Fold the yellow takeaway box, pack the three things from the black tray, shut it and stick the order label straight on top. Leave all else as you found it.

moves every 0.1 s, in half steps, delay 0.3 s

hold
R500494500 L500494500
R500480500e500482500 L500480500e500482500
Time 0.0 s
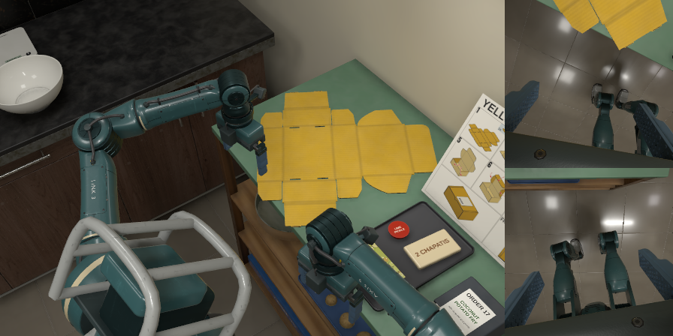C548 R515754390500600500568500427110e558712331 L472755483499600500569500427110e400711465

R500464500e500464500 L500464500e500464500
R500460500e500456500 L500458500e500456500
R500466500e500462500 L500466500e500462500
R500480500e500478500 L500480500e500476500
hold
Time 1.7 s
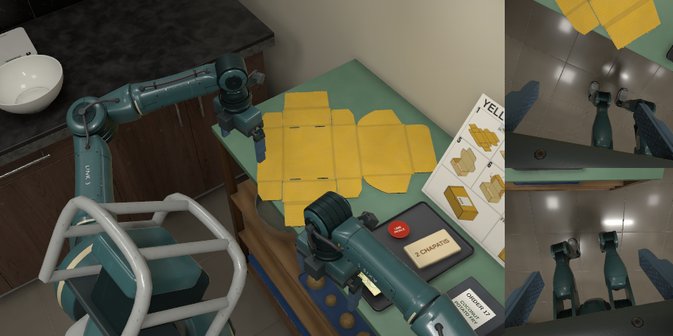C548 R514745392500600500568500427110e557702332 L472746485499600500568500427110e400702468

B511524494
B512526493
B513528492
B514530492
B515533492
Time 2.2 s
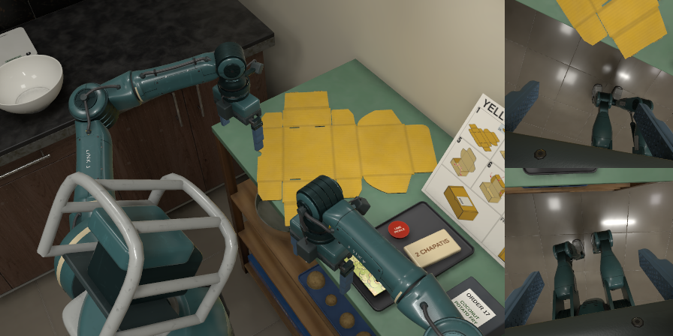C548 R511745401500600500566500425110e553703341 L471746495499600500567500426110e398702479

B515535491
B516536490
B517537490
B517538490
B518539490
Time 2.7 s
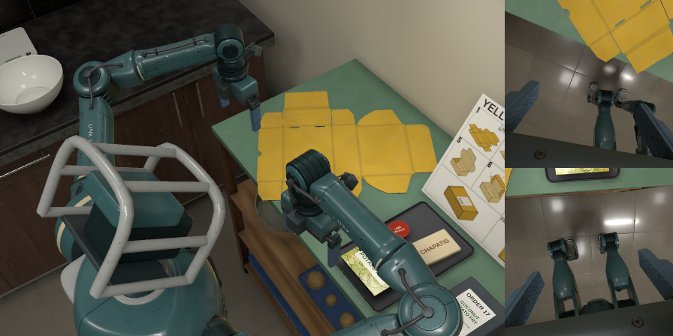C548 R507745417500600500564500423110e547703355 L469746512499600500565500424110e397702498

B518539490
B518539490
B518539489
B518540489
B518539490
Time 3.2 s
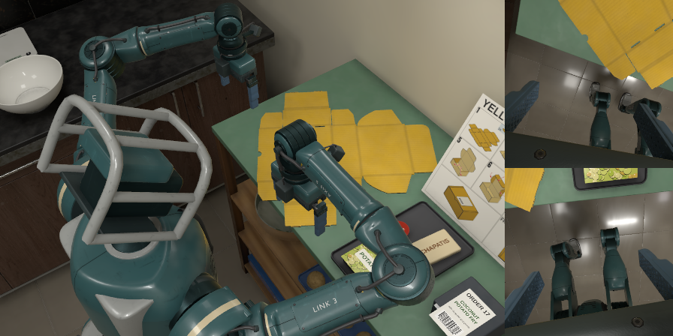C548 R503745436500600500561500421110e540702372 L469746532499600500562500421110e395702521

B517539490
B517537490
B516536490
B516535491
B515533492
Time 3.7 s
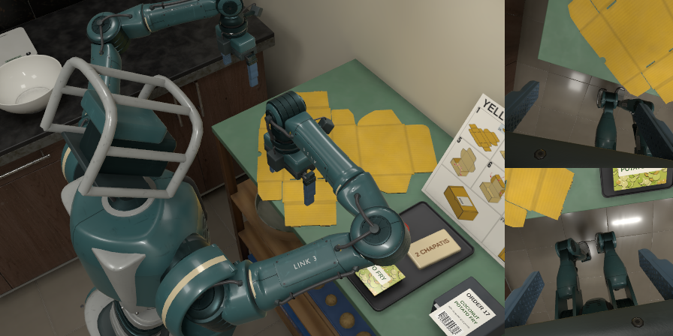C548 R499745455500600500558500419110e534702391 L469746553499600500559500419110e395702545

B514531492
B513529492
B512527493
B511525494
B510522494
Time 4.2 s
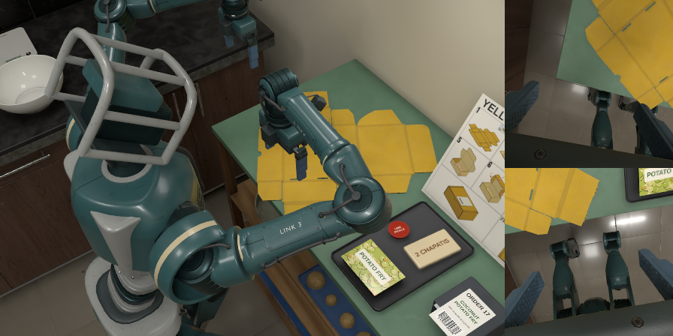C548 R496745472500600500555499417110e529702407 L469746571499600500556500417110e395702565

B509519494
B508516495
B506514497
B504511498
B503507498
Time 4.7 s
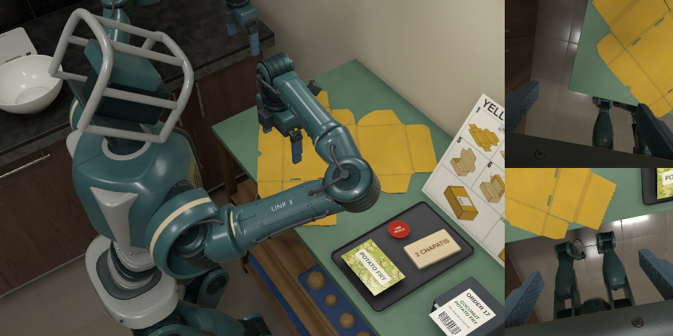C548 R495745484500600500553499415110e526702418 L470746583499600500554500416110e396702580

B502504499
hold
hold
hold
hold
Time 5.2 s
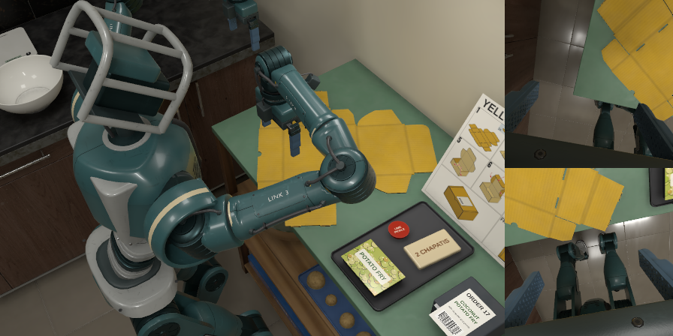C548 R494745489500600500552500415110e525702422 L471746588499600500553500415110e397702585

hold
hold
R497502499500504504500
R494504496497516514500e502502490
R489508494496532530500e503504481
R485508496492550547500e504510470
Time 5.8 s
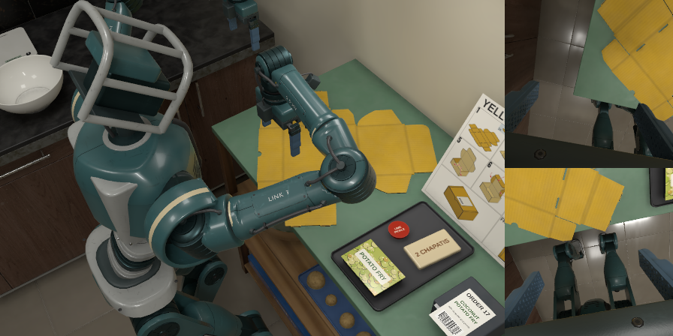C548 R494745489500600500552500415110e525702422 L471746588499600500553500415110e396702585

R483502501489566559500e505514463
R488490507485576566500e505514456
R496478517484580568500e504516455
R510472524485576566500e502516455
R520472526487564556500e501514462
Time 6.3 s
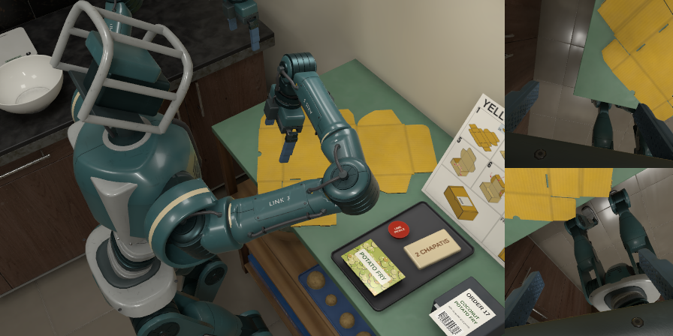C548 R491746488468595500518506402110e526704416 L470746589499600500553500415110e396702585

R522478521490548542500e500510474
R514486511495528524500e499506483
R506494504500510509500
hold
R500500500500500500500
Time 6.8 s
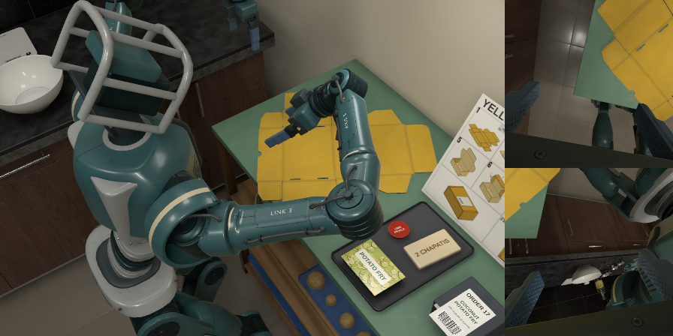C548 R494740494430567524457487411110e526708406 L471746588499600500553500415110e396702585

R500500500
hold
R496500500500504504500
R489496500496514515500
R481492502493528529500e497510469
R478488505490540546500e494512457
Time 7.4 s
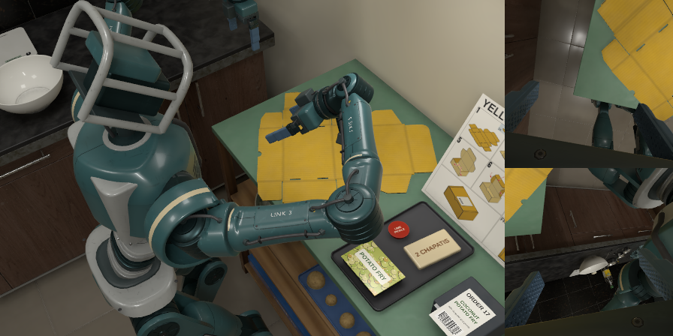C548 R494739494428564528453484413110e526708405 L471746588499600500553500415110e396702585

R481482506483552562500e491518445
R490478507475562577500e487522436
R501478506467570589500e481528427
R518486505461572596500e476534421
R531500502456570600500e472534425
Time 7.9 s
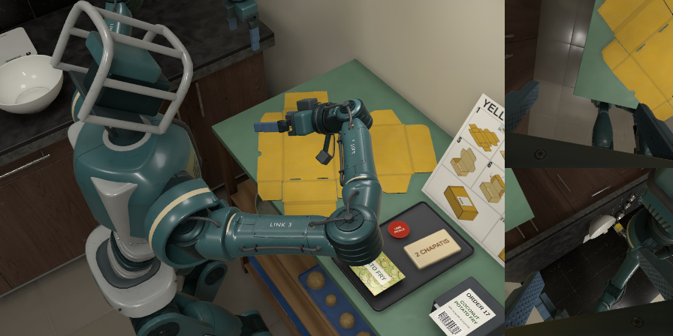C548 R490736495421537549439453436110e525712396 L471746589499600500553500415110e396702585

R542514497455566603500e468530431
R542530490456558598500e467528434
R537540484460550588500e467526445
R527542482467540574500e471520454
R514536483476528554500
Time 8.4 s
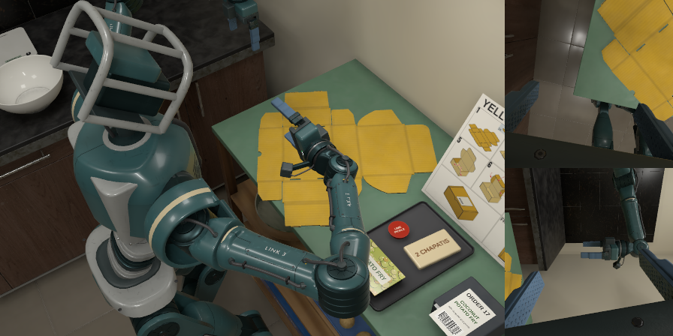C548 R496736496451501587489401495110e518719377 L470746589499600500553500415110e396702585

R506524489486516532500
R503512497493506514500
R502502499
hold
hold
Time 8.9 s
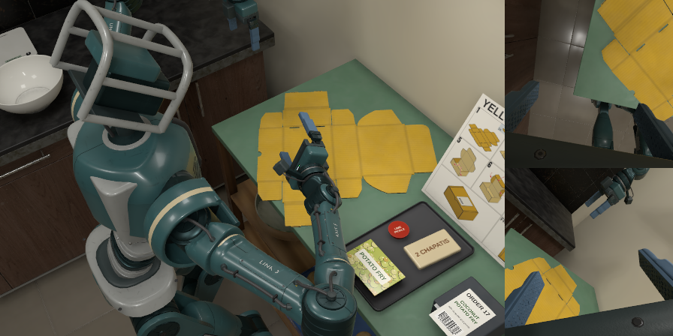C548 R501744492476503597542410514110e512725366 L470746588499600500553500415110e396701585

hold
R503500503498502501500
R510502509496504506500
R522508516490508513500
R536514523482514523500
R549520531477522532500
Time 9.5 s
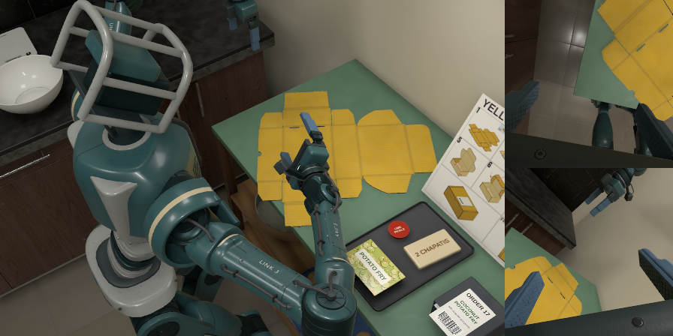C548 R502744492477505597543411515110e512725366 L471746588499600500553500415110e396701585

R556526534470528537500
R562534536465532544500
R565538535461538550500
R563544529455544552500e522454560
R560546522453548553500e518452562
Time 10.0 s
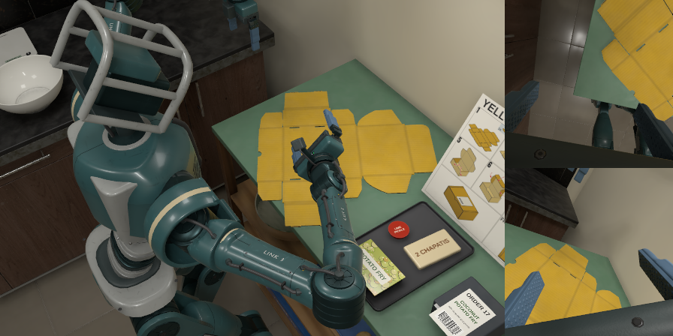C548 R514750500491520598569430521110e516721373 L471746588499600500553500415110e396701585

R551544511452552554500e513446569
R541540499450558555500e506440569
R526534489448562551500e499438572
R512524482448562547500e493436573
R498512475451562543500e484436573
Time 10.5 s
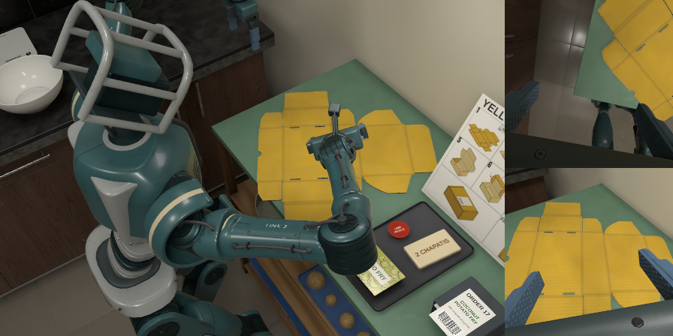C548 R530761506511559580598480502110e522707389 L471746588499600500553500415110e396701585

R485502470453560538500e478438569
R475492467455558533500e473444564
R467482469457554527500e473450558
R462478473462546523500e472458551
R462476477469540518500e472464545
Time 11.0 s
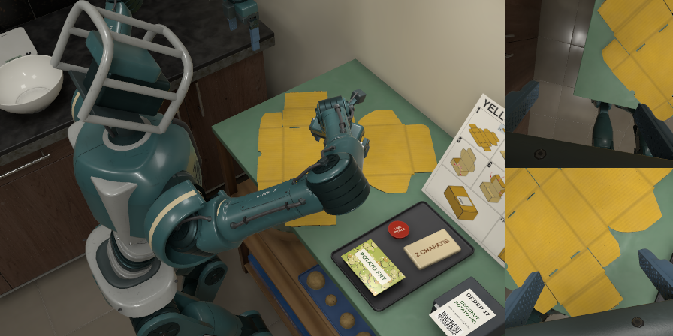C548 R530765500513592537585509448110e519691408 L471746588499600500553500415110e396702585

R466478482473532514500e474472535
R470482487479524511500e480480529
R479486492486518508500e487486519
R489492494493510503500
hold
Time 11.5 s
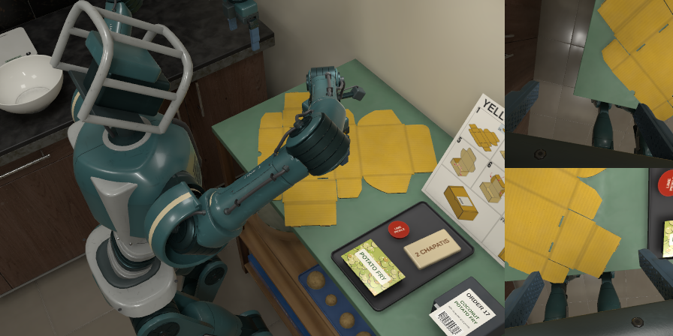C548 R520759494503600505558503418110e511680421 L470746589499600500553500415110e396702585

hold
R500500500
L505502491
L519512463502500499500
L537526420503502497500e528482490
L543542383e540470482
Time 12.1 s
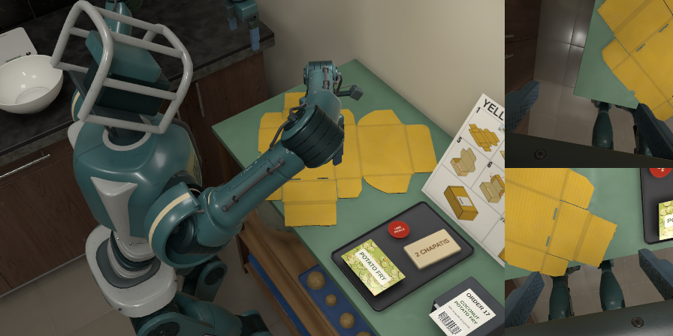C548 R518758493500600500552500415110e509678423 L471746588499600500553500415110e396702585

L532550368e545468478
L513548385498500501500e538476481
L502530429496500502500e523484488
L499512472
L499502494
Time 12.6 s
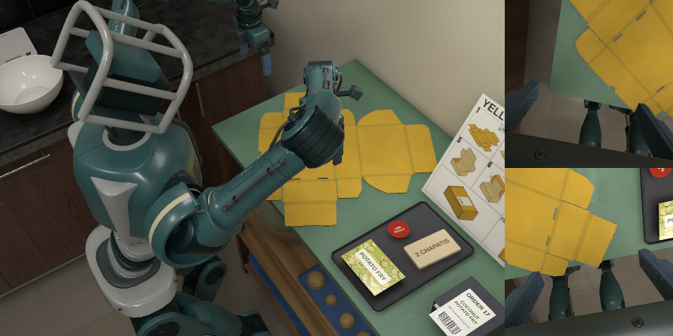C548 R518758493500600500552500415110e509678423 L478754566501600502552501415110e405696582

hold
hold
R500528511501500502460e519526509 L525524511497500499460
R500554524503500503460e538552518 L550548520497500499460
R502568530503500503460e541558524 L561560525497500499460
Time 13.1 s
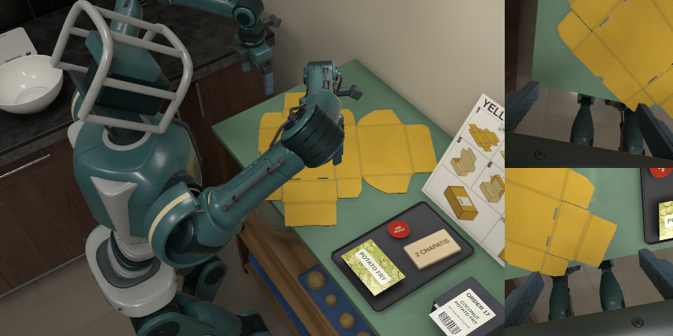C548 R518758493500600500552500415110e509677423 L479758557500600500552500415110e408694580

R501566528503500501460e535554524 L560556526499500498460
R497566528503500501460e528554525 L557554525498500496460
R497566528503500503460 L559556524497500497460
R499566527503500503460 L561556524497500497460
R501564528505500502460 L561556524498500496460
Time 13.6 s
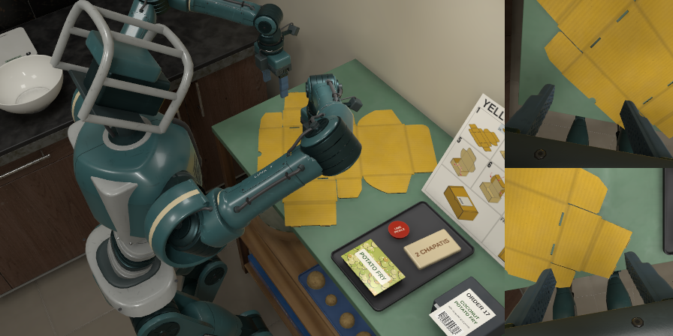C548 R518773499499600502552502415076e517689428 L491770562501600498552498415072e418700580

R499564527505500502460 L559556524499500498460
R500564524503500501460 L559556524499498498460e554544479
R500560515503500501464 L559556524497498497500e552540473
R500556509e513544510 L554556522e549548472
R499554503e512544508 L540558517e537550475
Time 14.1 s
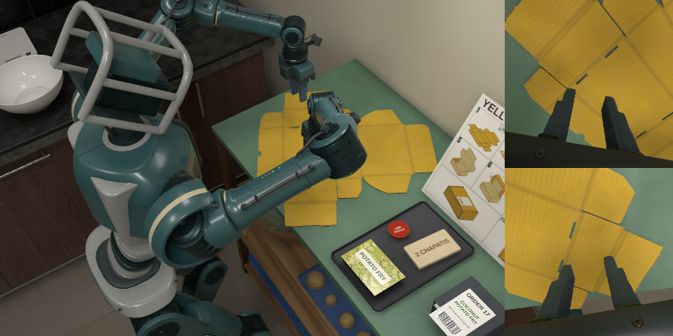C548 R518790506496600505552506415031e521701436 L507786569502600495552495415027e432711577

R500552500 L524562509e525544482
R500544500 L511562506e515540489
R498534501e506532504 L503558503499500498500e508534492
R500526500e507534497 L500548500
R500520500e507528495 L500536500
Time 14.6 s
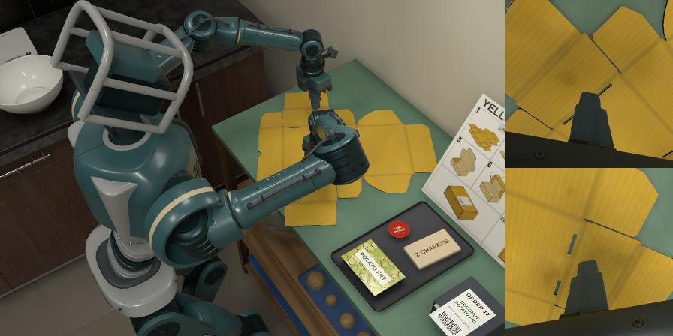C548 R518805508496600506552507415000e524711441 L518802573503600494553493415000e444724570

R500516500 L500526500502500499500
R500516500 L500522500
R500512500 L500512500
hold
hold
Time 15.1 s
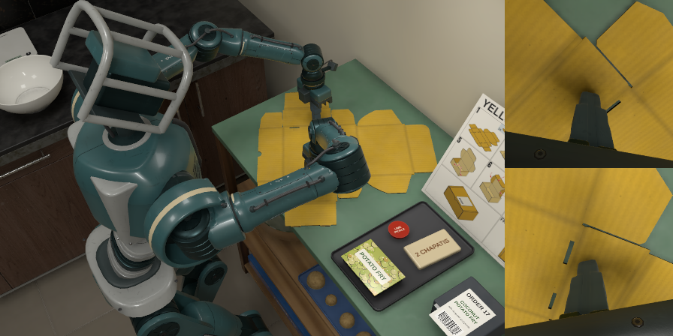C548 R518812508496600506552507415000e525718441 L518812573504600494553493415000e446731569

R513508499 L488506499
R523508498 L476506495
R533508496 L468508492
R536508497 L468508492
R536508497 L467508490
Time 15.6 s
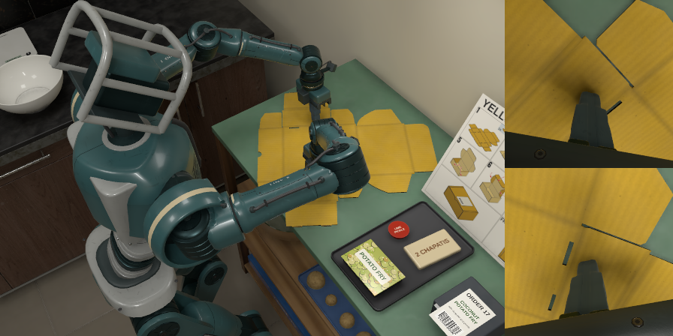C548 R519812508496600506552507415000e525719441 L517813573505600494553493415000e445731569

R535508500 L467508490
R534508503 L468508488
R534508503 L468508488
R535510504 L469508485
R534510507 L471508484e484486509
